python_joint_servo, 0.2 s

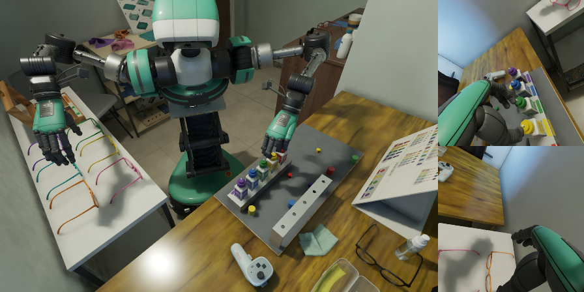R joints 56 119 -20 119 110 -63 18, 443 -398 278, 0 0 -100, 100 0 0, 96, tips 15 -12 123, 21 106 124, 4 106 125, -13 107 122, -28 104 102. L joints 139 70 -115 116 107 -55 -7, 510 196 166, -1 1 -100, -65 76 1, 42, tips 16 -18 124, 24 -76 125, 6 -75 125, -10 -40 66, -22 -40 59. Torso joints 136. Base. Camera 987 -66 706, -70 12 -70, 22 97 -5
right.servo_j([0.974, 2.085, -0.348, 2.083, 1.923, -1.096, 0.321])
right.gripper.move(0.096)
right.move_thumb(0.015, -0.012, 0.123)
right.move_index(0.021, 0.106, 0.124)
right.move_middle(0.004, 0.106, 0.125)
right.move_ring(-0.013, 0.107, 0.122)
right.move_little(-0.028, 0.104, 0.102)
left.servo_j([2.434, 1.230, -2.008, 2.026, 1.869, -0.966, -0.128])
left.gripper.move(0.042)
left.move_thumb(0.016, -0.018, 0.124)
left.move_index(0.024, -0.076, 0.125)
left.move_middle(0.006, -0.075, 0.125)
left.move_ring(-0.010, -0.040, 0.066)
left.move_little(-0.022, -0.040, 0.059)
torso.move(0.136)
base.move(0.000, 0.000, 0.000)

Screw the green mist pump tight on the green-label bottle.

right.servo_j([0.972, 2.084, -0.349, 2.083, 1.922, -1.095, 0.321])
left.servo_j([2.499, 1.202, -2.041, 2.156, 1.508, -1.010, 0.556])
left.move_thumb(0.015, -0.018, 0.124)
left.move_little(-0.021, -0.040, 0.059)
